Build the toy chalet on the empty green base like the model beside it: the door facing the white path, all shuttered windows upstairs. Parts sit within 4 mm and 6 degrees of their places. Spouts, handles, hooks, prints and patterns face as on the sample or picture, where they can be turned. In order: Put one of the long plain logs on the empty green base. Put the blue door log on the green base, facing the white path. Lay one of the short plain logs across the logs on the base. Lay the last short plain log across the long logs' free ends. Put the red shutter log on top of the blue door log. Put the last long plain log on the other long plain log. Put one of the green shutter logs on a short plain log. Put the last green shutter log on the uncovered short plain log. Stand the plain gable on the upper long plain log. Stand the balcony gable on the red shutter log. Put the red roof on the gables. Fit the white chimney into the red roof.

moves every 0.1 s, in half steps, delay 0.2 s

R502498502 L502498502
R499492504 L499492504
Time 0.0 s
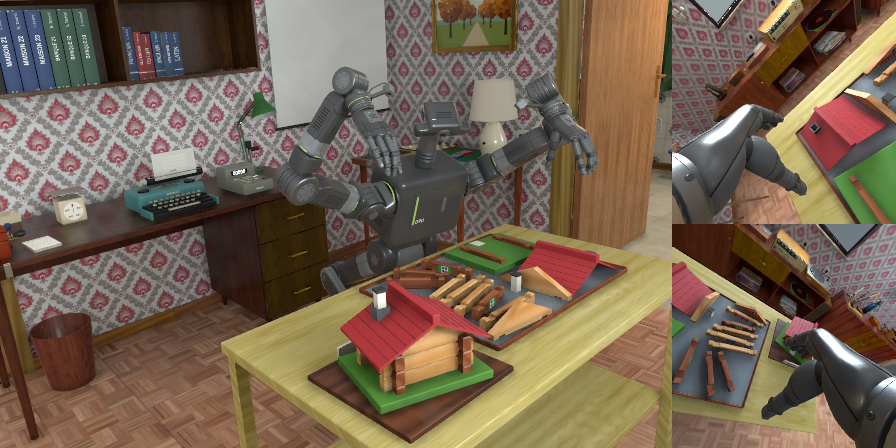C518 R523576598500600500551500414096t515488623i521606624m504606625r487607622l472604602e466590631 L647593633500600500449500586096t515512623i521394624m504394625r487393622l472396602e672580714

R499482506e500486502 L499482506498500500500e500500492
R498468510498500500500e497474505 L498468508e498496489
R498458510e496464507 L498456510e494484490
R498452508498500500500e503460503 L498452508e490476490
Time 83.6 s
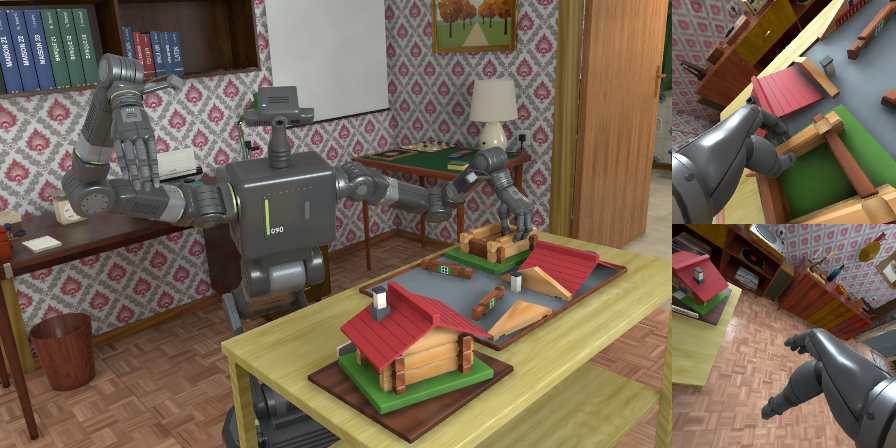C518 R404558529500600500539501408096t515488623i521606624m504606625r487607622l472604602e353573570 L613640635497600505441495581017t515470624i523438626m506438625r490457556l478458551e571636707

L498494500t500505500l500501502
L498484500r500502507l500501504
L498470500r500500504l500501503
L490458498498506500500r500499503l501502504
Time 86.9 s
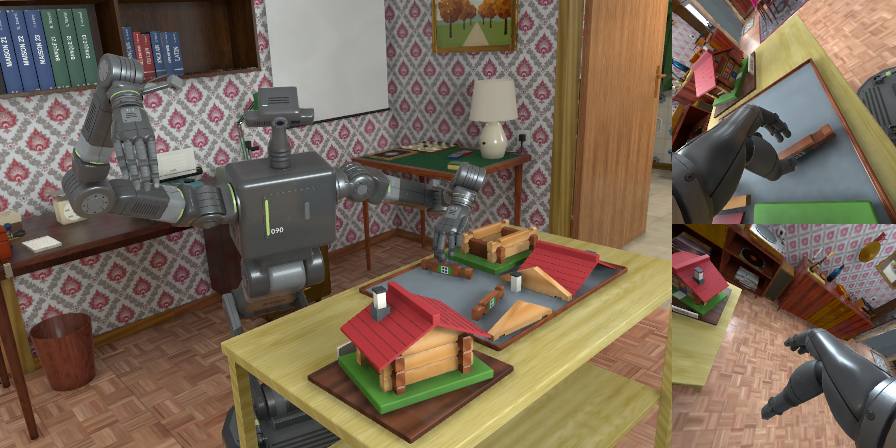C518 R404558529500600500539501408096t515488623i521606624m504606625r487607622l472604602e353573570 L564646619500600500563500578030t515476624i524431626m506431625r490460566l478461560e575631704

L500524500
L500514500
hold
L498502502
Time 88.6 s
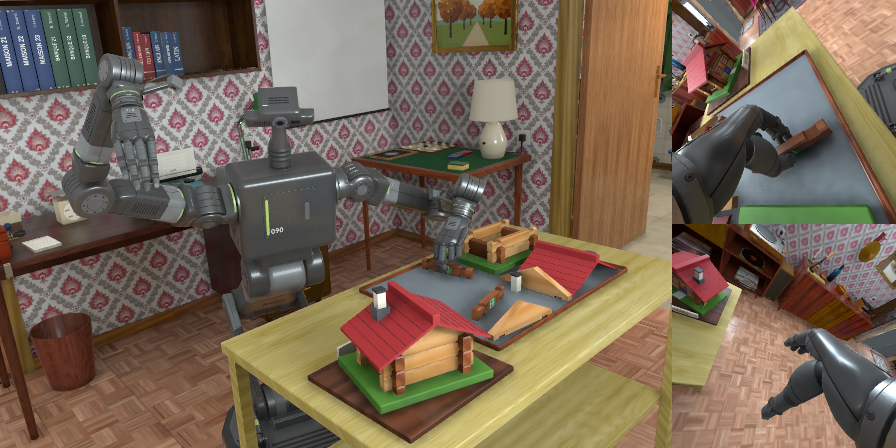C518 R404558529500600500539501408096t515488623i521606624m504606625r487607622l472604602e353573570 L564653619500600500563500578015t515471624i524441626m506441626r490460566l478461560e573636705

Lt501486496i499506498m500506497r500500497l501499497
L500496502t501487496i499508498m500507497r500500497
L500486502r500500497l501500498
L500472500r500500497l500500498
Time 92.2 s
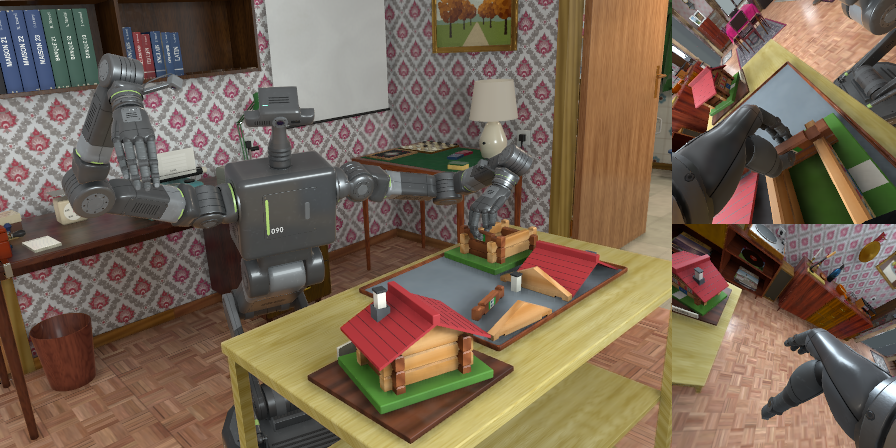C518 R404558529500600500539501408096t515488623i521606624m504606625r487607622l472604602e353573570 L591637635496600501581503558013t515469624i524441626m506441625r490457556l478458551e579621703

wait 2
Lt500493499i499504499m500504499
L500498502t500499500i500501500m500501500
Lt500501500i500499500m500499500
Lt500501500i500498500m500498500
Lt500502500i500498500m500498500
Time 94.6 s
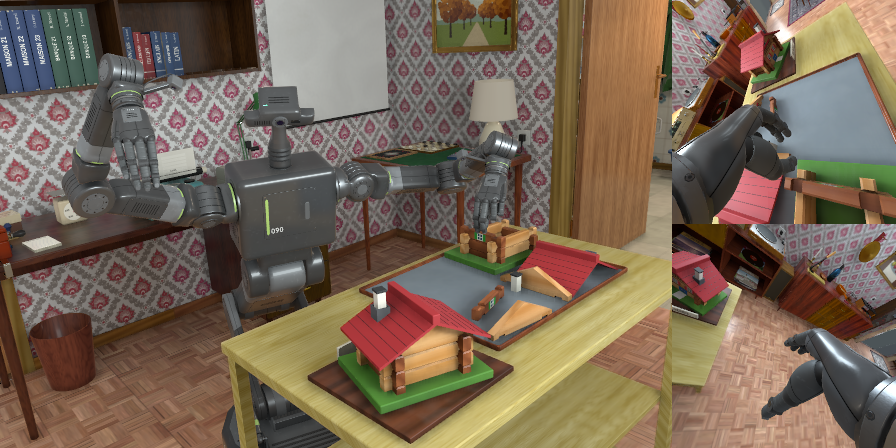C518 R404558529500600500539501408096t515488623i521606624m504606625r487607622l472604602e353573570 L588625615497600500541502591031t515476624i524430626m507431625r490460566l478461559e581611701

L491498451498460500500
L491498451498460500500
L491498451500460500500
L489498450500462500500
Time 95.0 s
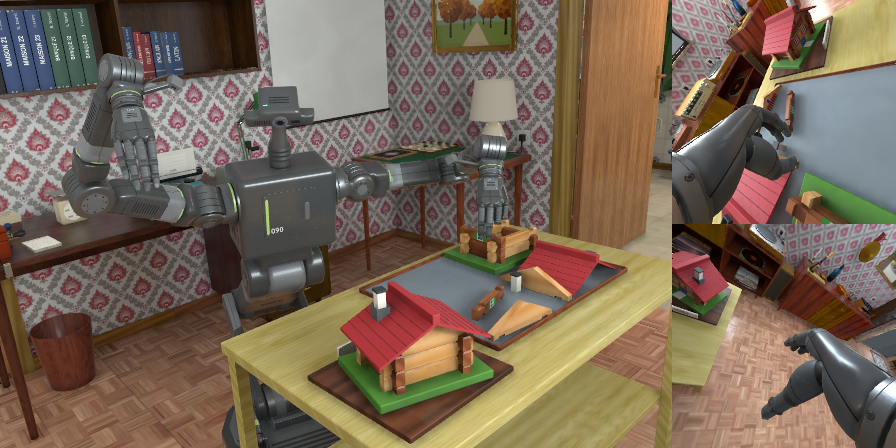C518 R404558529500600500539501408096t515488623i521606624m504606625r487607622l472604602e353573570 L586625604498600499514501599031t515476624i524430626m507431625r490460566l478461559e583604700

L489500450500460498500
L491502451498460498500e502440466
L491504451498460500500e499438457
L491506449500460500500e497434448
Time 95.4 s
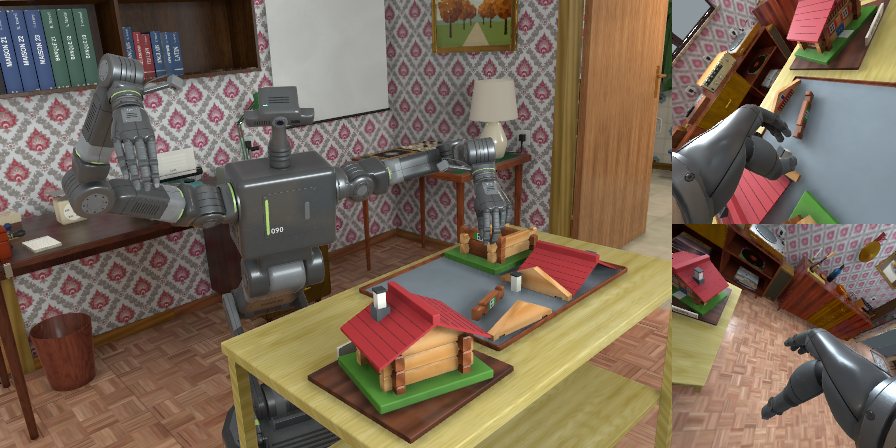C518 R404558529500600500539501408096t515488623i521606624m504606625r487607622l472604602e353573570 L585625594499600499485500599031t515476624i524430626m507431625r490460566l478461559e583591695

L489508448500460500500
L491512451500460500500
L491518451500460500500
L491522451500460500500
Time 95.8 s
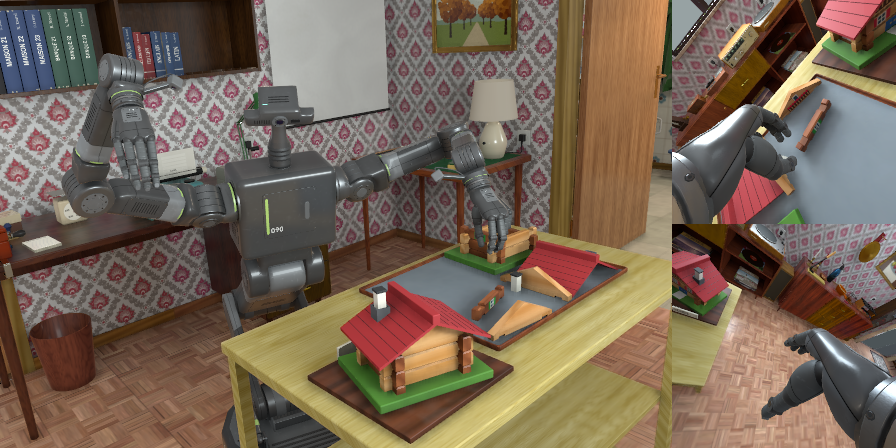C518 R404559529500600500539500408096t515488623i521606624m504606625r487607622l472604602e353573570 L583627583499600499458500591031t515476624i524430626m507431625r490460566l478461559e583577684

L491530451500460500500
L492536453500460498500
L493546457498466498500
L493552466498472500500
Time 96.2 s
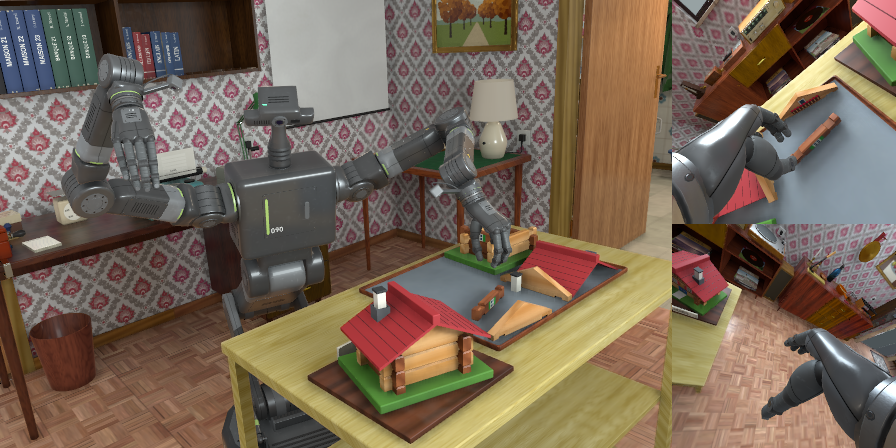C518 R404559528500600500539501408096t515488623i521606624m504606625r487607622l472604602e353573570 L581632572499600500434499575031t515476624i524430626m507431625r490460566l478461559e579566668

L496548481500482500500
L500534492500490500500
L500516500
hold
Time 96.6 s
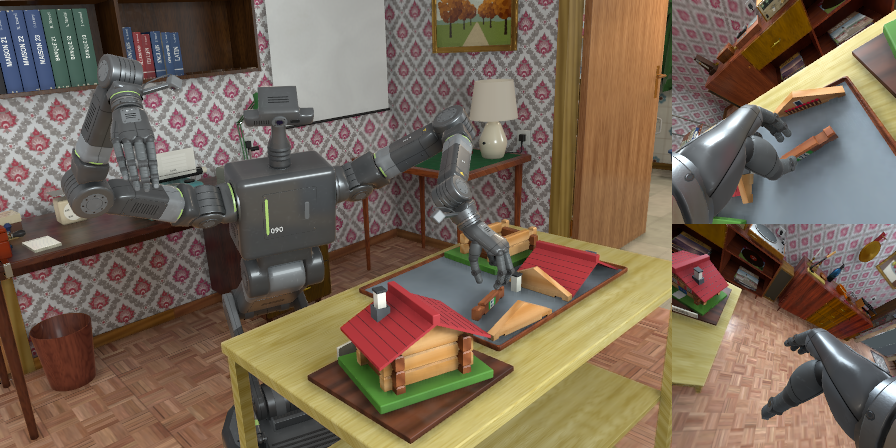C518 R404559528500600501539501408096t515488623i521606624m504606625r487607622l472604602e353573570 L580642564500600500421500561031t515476624i524430626m507431625r490460566l478461559e576565652

hold
L500498502
hold
hold
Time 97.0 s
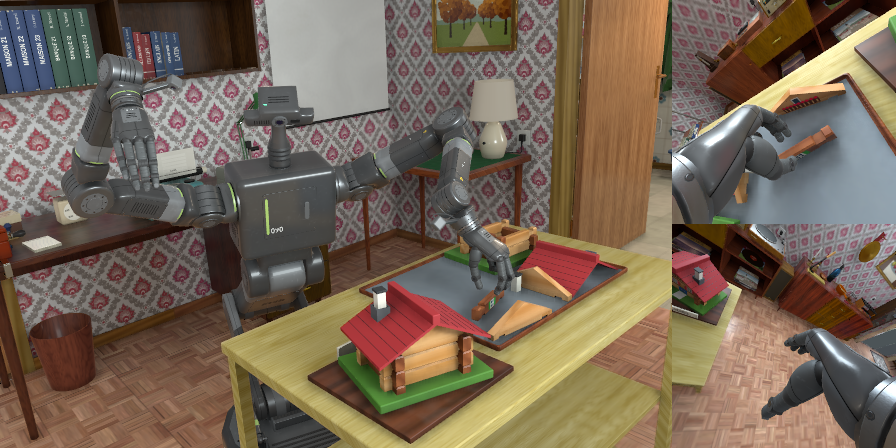C518 R404559529500600500539501408096t515488623i521606624m504606625r487607622l472604602e353573570 L580645564500600500420500559031t515476624i524430626m507431625r490460566l478461559e576565651

hold
L501498504
hold
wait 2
L500512502
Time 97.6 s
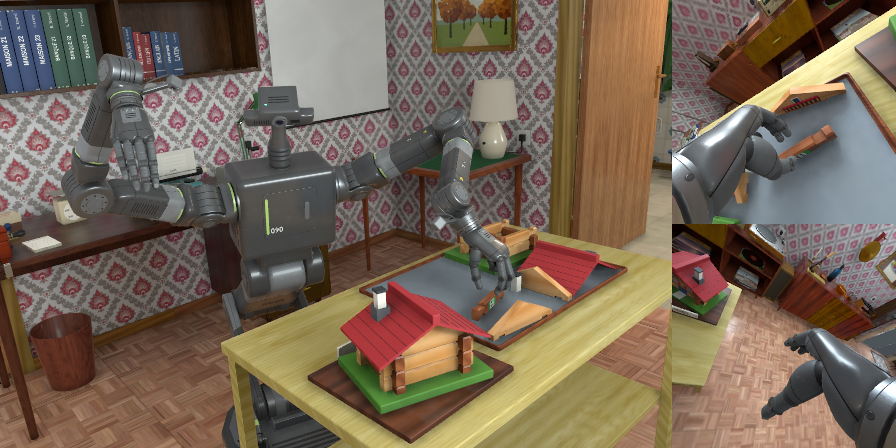C518 R404559529500600501539501408096t515488623i521606624m504606625r487607622l472604602e353573570 L580645564500600500420500559031t515476624i524430626m507431625r490460566l478461559e576565651

L500524502
L500534502
L500532502
L500526502
L500516502
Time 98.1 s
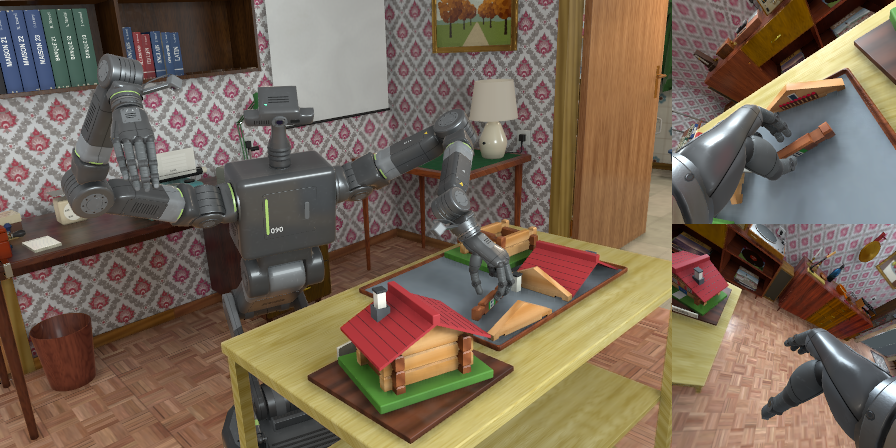C518 R404559529500600500539501408096t515488623i521606624m504606625r487607622l472604602e353573570 L580648564500600500420500559031t515476624i524430626m507431625r490460566l478461559e576567650

hold
hold
hold
Lt500495500i500507499m500505500
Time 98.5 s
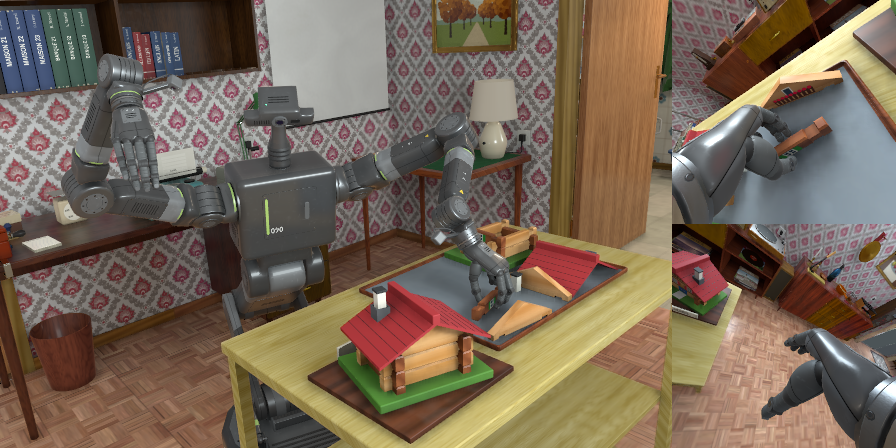C518 R404559528500600501539501408096t515488623i521606624m504606625r487607622l472604602e353573570 L580653565500600500420500559031t515476624i524430626m507431625r490460566l478461559e577569648

L500498502
Li500506500m500506500
Lt500496500i500505500m500506500
Lt500496500i500505500m500506500
Li500506500m500506500
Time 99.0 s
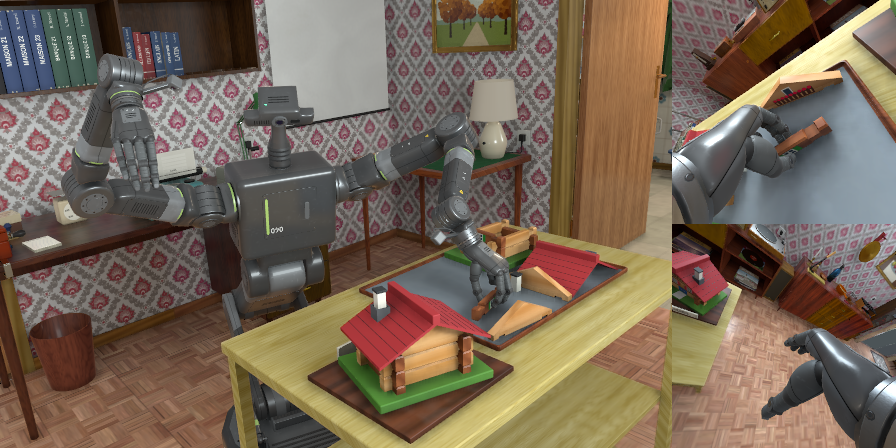C518 R404559528500600500539501408096t515488623i521606624m504606625r487607622l472604602e353573570 L580653565500600500420500559020t515471624i524436625m507436626r490460566l478461559e577569648

Lt500498499i499501499m500502499
Lt501492498i499502499m499503498r500500499l501500499
Lt501486496i499504498m499505497r500500497l501500497
Lt501485496i499506498m499506497
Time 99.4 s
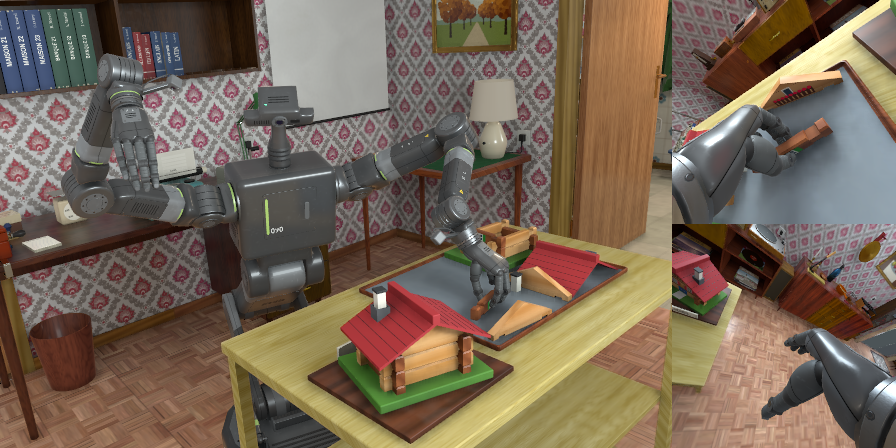C518 R404559529500600500539501408096t515488623i521606624m504606625r487607622l472604602e353573570 L580653565500600500420500559015t515471625i524441626m507441626r490460566l478461559e577569648

L500490502i499508498m500507497r500500497l501500497
L500478502r500500497
L500458502l500500498
L500438502r500500497l500500498
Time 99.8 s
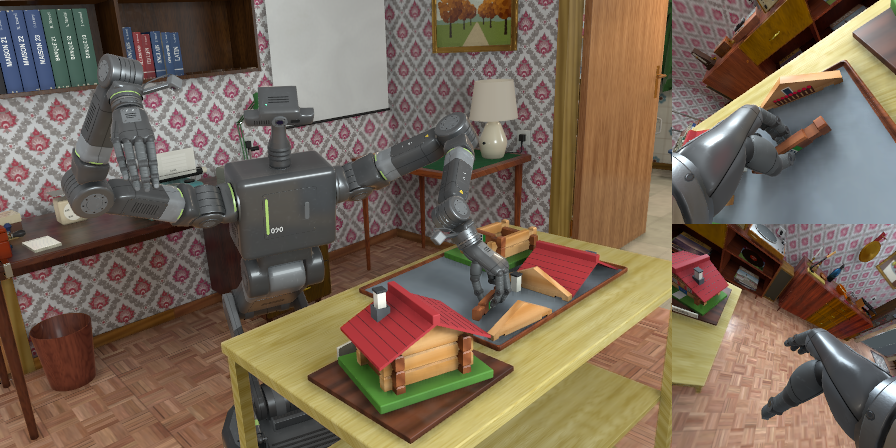C518 R404559528500600501539501408096t515488623i521606624m504606625r487607622l472604602e353573570 L580653565500600500420500559013t515468624i524440625m506440625r490460563l479461556e577569649

L502418509500498500500
L508406520500492500500r500499497l500499498
L517408543500484500500e500480553
L528422566500474500500
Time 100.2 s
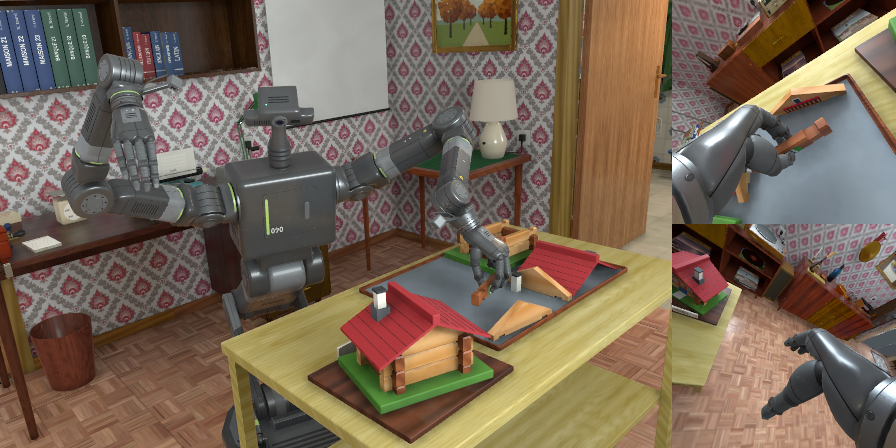C518 R404559528500600501539501408096t515488623i521606624m504606625r487607622l472604602e353573570 L580641565500600500419500559013t515469624i524441626m507440625r490460559l479460554e576564653

L538442584500468500500r500499499l500499499
L543460594500464500500
L544476598500462500500
L543488600502460500500r499499499l500499499
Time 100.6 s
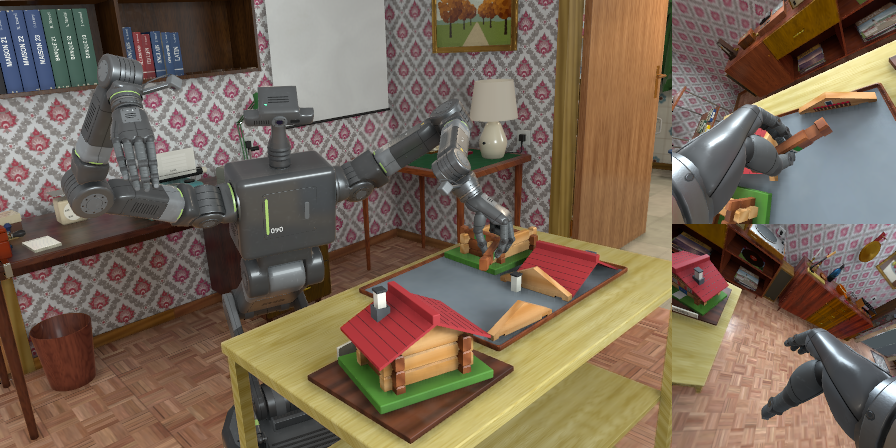C518 R404559529500600501539501408096t515488623i521606624m504606625r487607622l472604602e353573570 L585625577500600499411500545013t515469624i524441626m507440625r490459557l478459552e576561666

L542496597502460500500
L542500597502462500500
L544500598502462500500
L544500598502460498500
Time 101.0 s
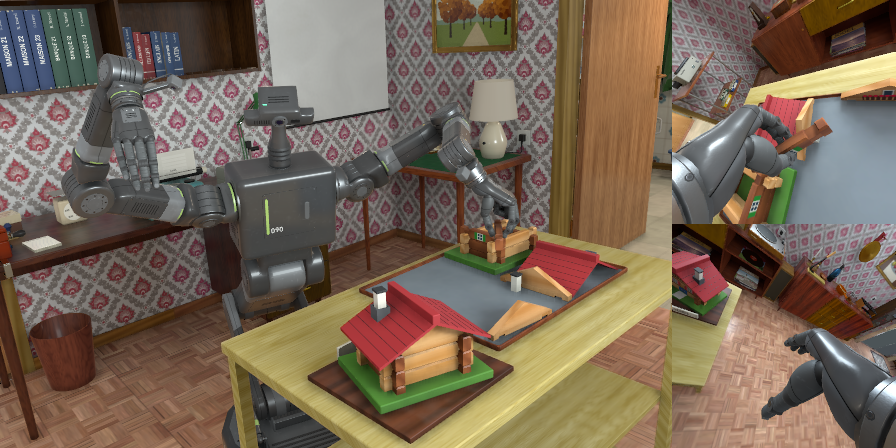C518 R404559529500600501539501408096t515488623i521606624m504606625r487607622l472604602e353573570 L594622597500600499402500519013t515469624i524441626m507440625r490458556l478458551e578566681

L543500600500460498500
L543500600500460498500e505576559
L540504589502464500500e504576544
L530504568502472500500e503564525
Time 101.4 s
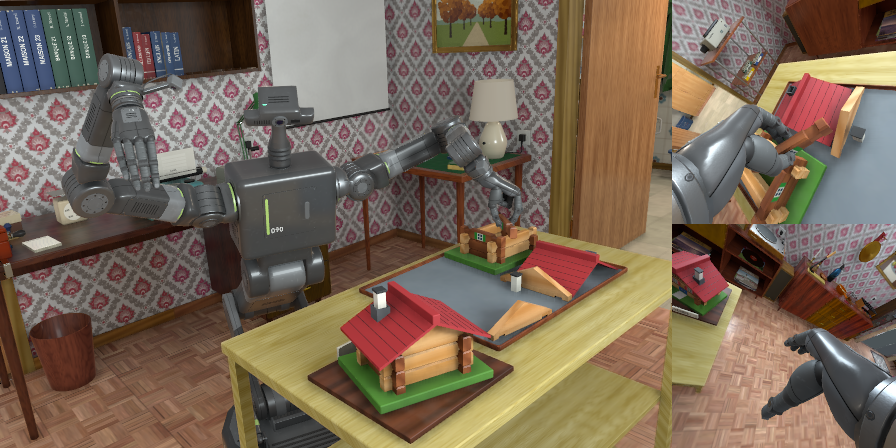C518 R404559529500600501539501408096t515488623i521606624m504606625r487607622l472604602e353573570 L603622617500600499400500492013t515469624i524441626m507440625r490458556l478458551e580578694

L523504552502478498500e499542522
L521502546502482498500e488494526
L523502554502478498500e473446539
L530510576502470498500e457414548
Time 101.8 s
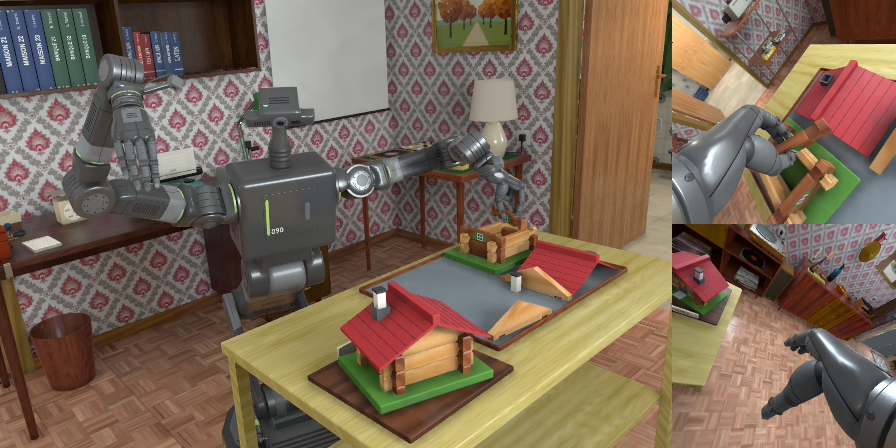C518 R404559529500600501539501408096t515488623i521606624m504606625r487607622l472604602e353573570 L609623630499600499404499473013t515469624i524441626m507440625r490458556l478458551e581592702

L536512588500466500500e449410546
L533516581500468500500e458438534
L527520561500476500500
L518520539500484500500
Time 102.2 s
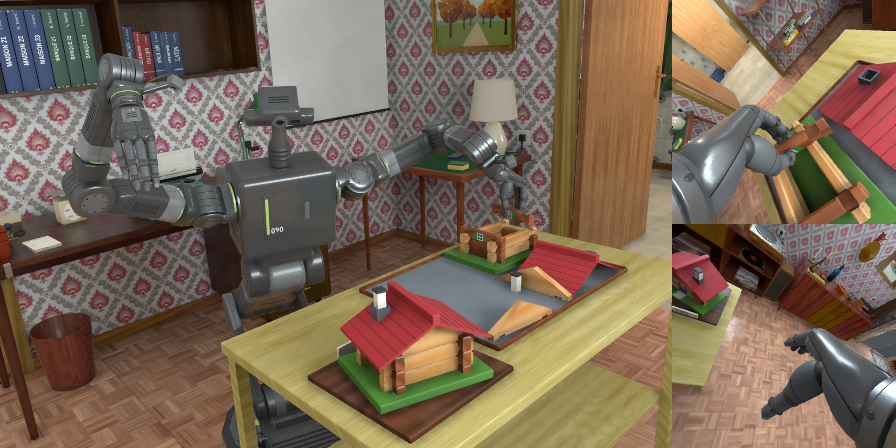C518 R404558529500600500539500408096t515488623i521606624m504606625r487607622l472604602e353573570 L616625646500600500412500453013t515469624i524441626m507440625r490458556l478458551e573577711

L509514523500490498500
L504508511
L500500502
hold
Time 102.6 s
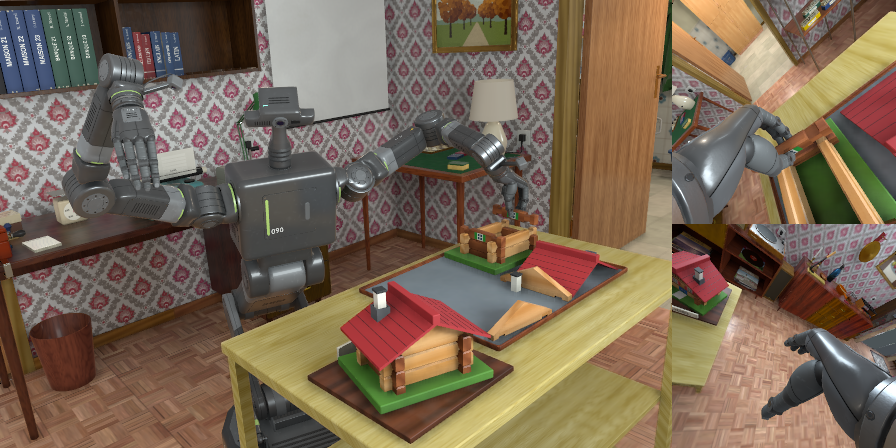C518 R404558529500600500539501408096t515488623i521606624m504606625r487607622l472604602e353573570 L620629655500600499419500442013t515469624i524441626m507440625r490458556l478458551e569574714

hold
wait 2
L498498500
hold
L498498498
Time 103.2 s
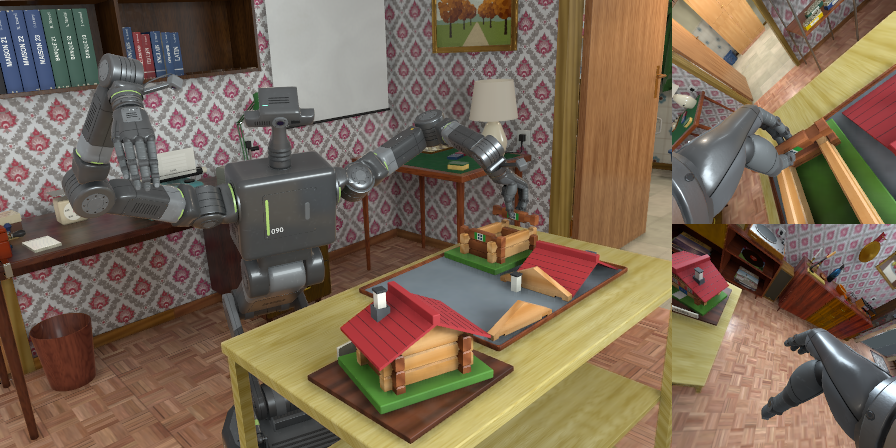C518 R404558529500600500539500408096t515488623i521606624m504606625r487607622l472604602e353573570 L620630655501600500419500441013t515469624i524441626m507440625r490458556l478458551e569574714

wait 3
L500500502
L499504504498502500500
L499508504
L499510504498502498500
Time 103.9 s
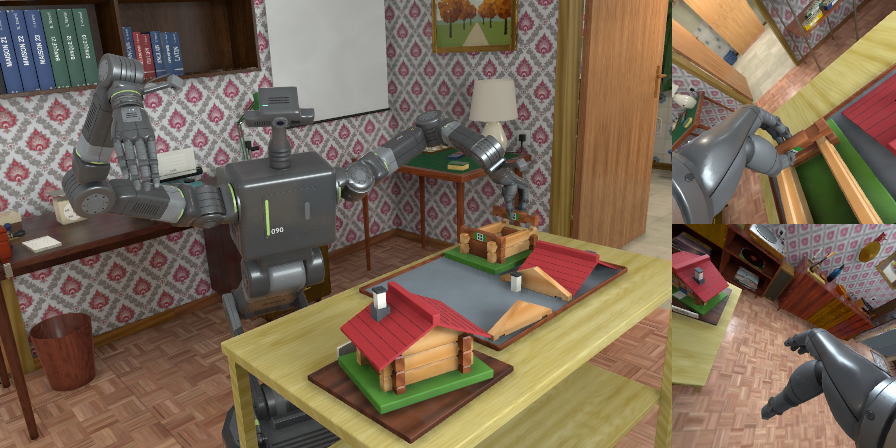C518 R404558529500600500539501408096t515488623i521606624m504606625r487607622l472604602e353573570 L620630655501600500419500441013t515469624i524441626m507440625r490458556l478458551e570574714

L500510502
L500510502
L500510500
L498510500
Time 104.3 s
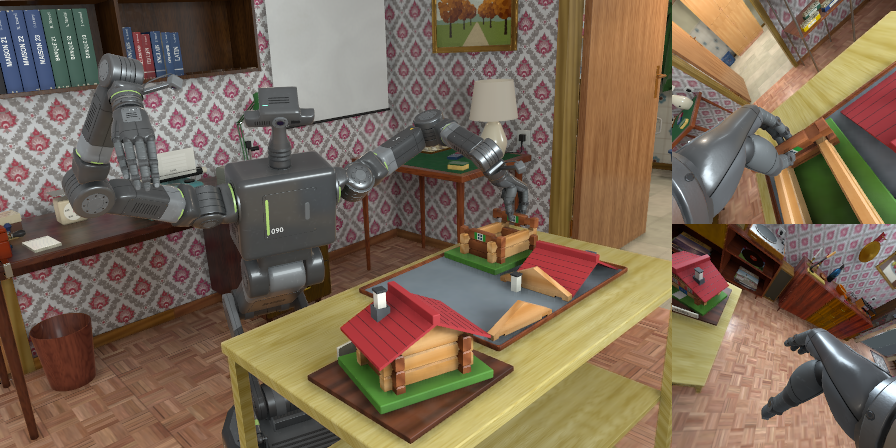C518 R404558529500600500539500408096t515488623i521606624m504606625r487607622l472604602e353573570 L620632656502600499418500443013t515469624i524441626m507440625r490458556l478458551e569573715

L498510500
L498510502
L500510502
L500508500
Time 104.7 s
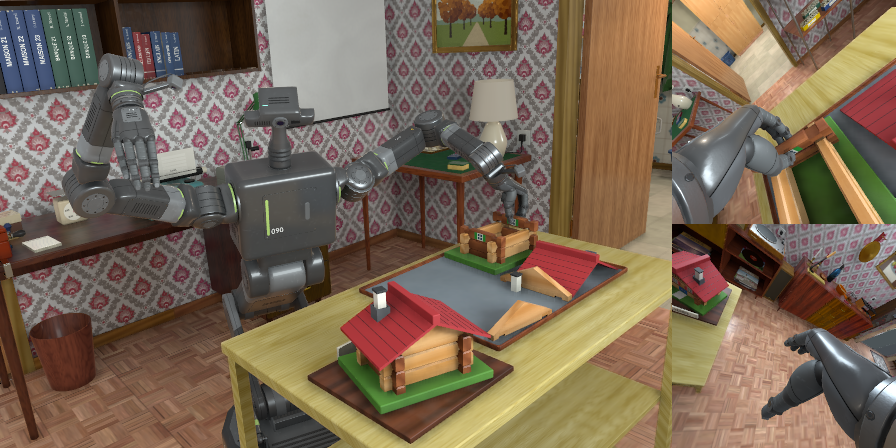C518 R404558529500600500539501408096t515488623i521606624m504606625r487607622l472604602e353573570 L620635656502600499418501443013t515469624i524441626m507440625r490458556l478458551e569574714

L498510500
L498508500
hold
hold
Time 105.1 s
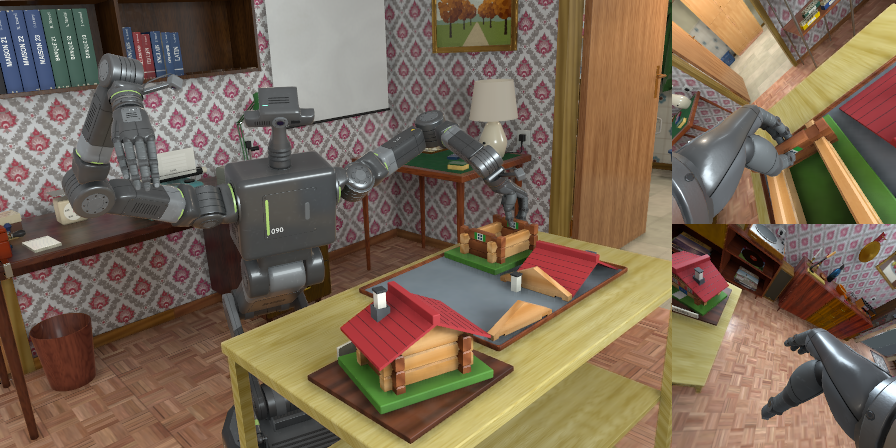C518 R404558529500600500539500408096t515488623i521606624m504606625r487607622l472604602e353573570 L620637656502600499418501443013t515469624i524441626m507440625r490458556l478458551e569574714

hold
Lt501493498i499504499m500503499
L500500500t501500500i500500501m500501500
Lt500501500i500499500m500499500
Lt500501500i500498500m500498500
Lt500502500i500498500m500497500
Lt500502500i500497500m500497500
Lt500507500i500492500m500492500r500500503l501502502
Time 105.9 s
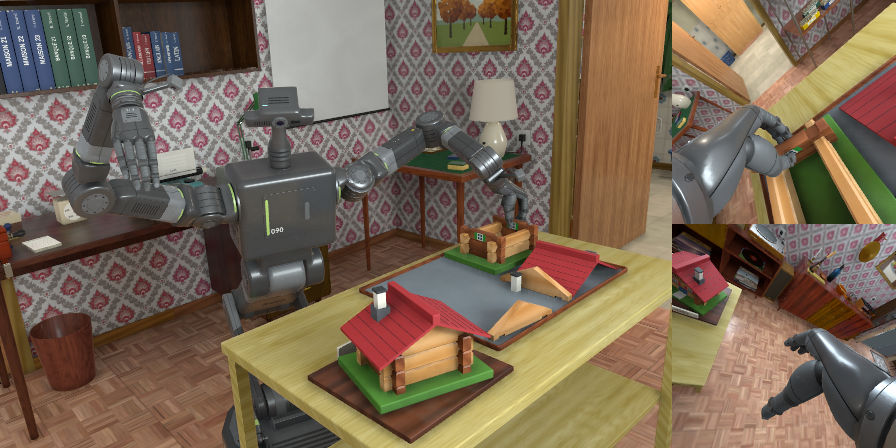C518 R404558529500600500539501408096t515488623i521606624m504606625r487607622l472604602e353573570 L620637656502600499418501443017t515471624i524439626m507439625r490458556l478458551e569574714

L498494502t500504500i500492499r500501504l500501502
L498484502r501503504l500501504
L498470498i500498500r500501505l500501503
L499452485m499500500r500500504l501502504
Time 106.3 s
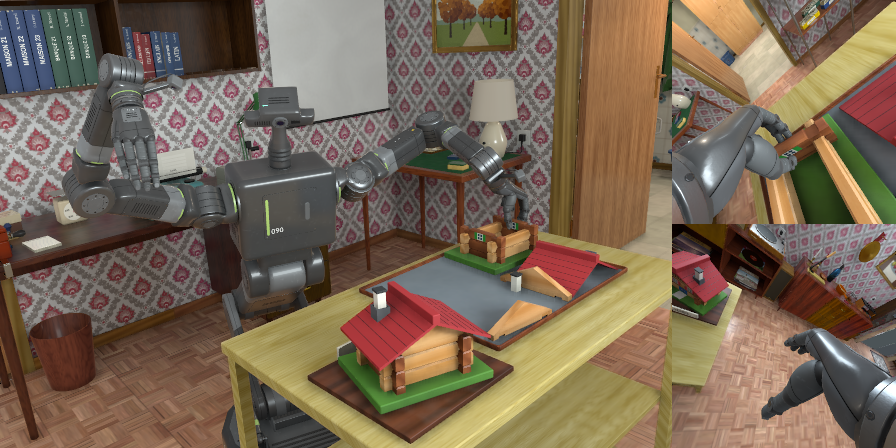C518 R404558529500600500539501408096t515488623i521606624m504606625r487607622l472604602e353573570 L620637656502600499418500443029t515476624i524432626m507432625r490459559l478459553e569574714

L496442470500498500500r500499503
L494456454r500500502l501501503
L493474441r500500502
L494486435500498500500e543540446
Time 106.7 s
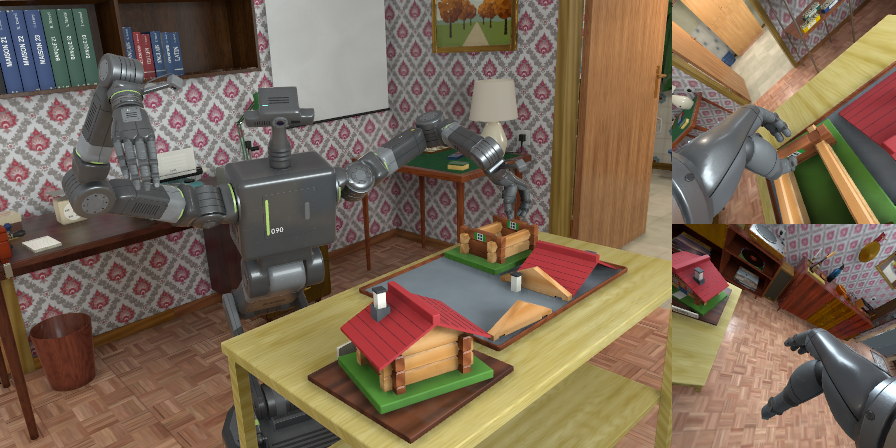C518 R404558529500600500539500408096t515488623i521606624m504606625r487607622l472604602e353573570 L620629653502600499418501442031t515476624i524430626m506430626r490460564l479461557e570575713

L496490438500496500500l500500501e535520442
L494494443e519482445
L492494443500498500500e503446443
L491496441e494430437
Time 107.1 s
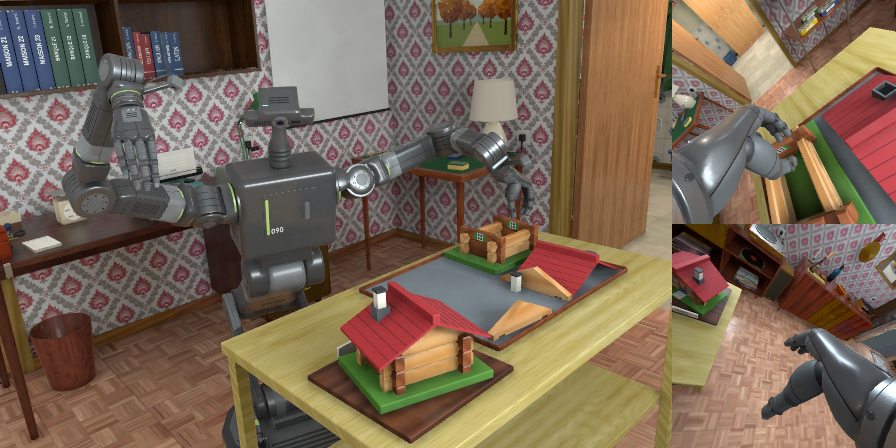C518 R404558529500600500539500408096t515488623i521606624m504606625r487607622l472604602e353573570 L619625640501600499419500441031t515476624i524430626m506430626r490460566l479461559e578581702

L490496426500498500500e488420417
L490496406500496502500e487428393
L488500389e489448377
L487504384500496500500
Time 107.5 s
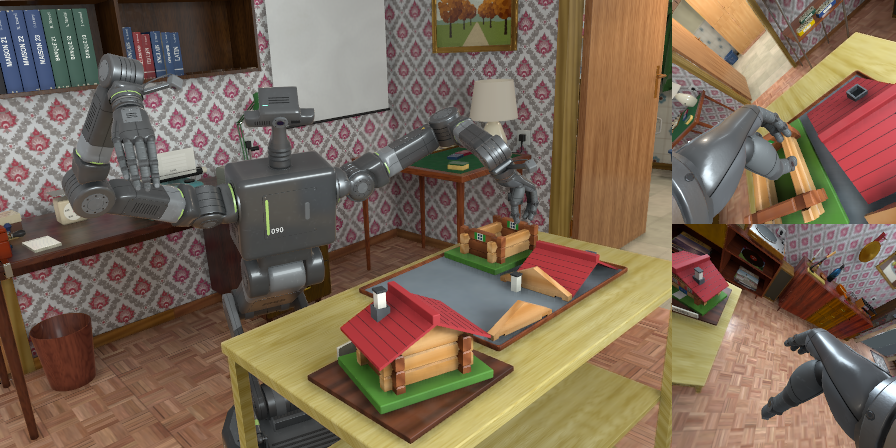C518 R404558529500600500539501408096t515488623i521606624m504606625r487607622l472604602e353573570 L618625627501600500420501439031t515476624i524430626m506430626r490460566l479461559e578567688

L488510389498496500500e490492381
L490520391498496500500e489510383
L490530406e488518397
L491538420500498502500e495534415
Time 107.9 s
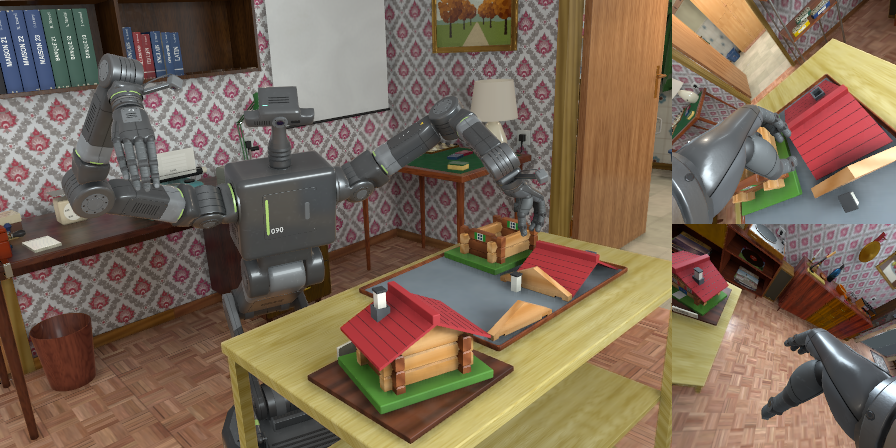C518 R404559528500600500539501408096t515488623i521606624m504606625r487607622l472604602e353573570 L615626603501600500422501437031t515476624i524430626m506430626r490460566l479461559e575560662

L493538447e503540441
L497534475
L500520492
L500508500
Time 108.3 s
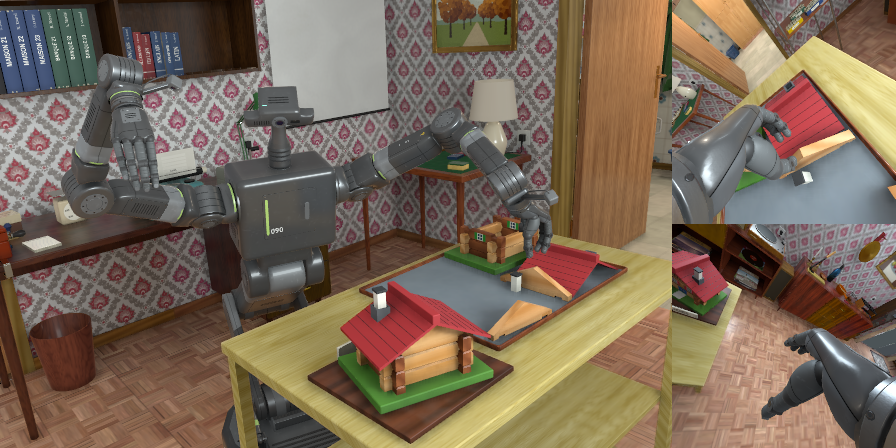C518 R404559528500600500539501408096t515488623i521606624m504606625r487607622l472604602e353573570 L613634586500600501423500436031t515476624i524430626m506430626r490460566l479461559e574566644

hold
hold
hold
hold
